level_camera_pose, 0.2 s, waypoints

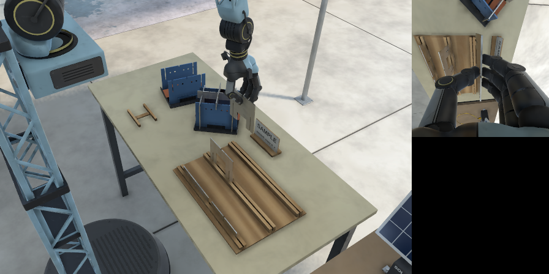R 132 819 1111, 13 99 2, 86 -12 49, 0, tips 0 -12 175, 30 7 178, 0 8 177, -30 9 178. Camera 1940, 0 67 74, 100 0 0
R533705528513599502586488549000t500500500i500500500m500500500r500500500

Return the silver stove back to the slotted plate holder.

R537715519514599502585487551000t500522489i500485493m500489495r500488495
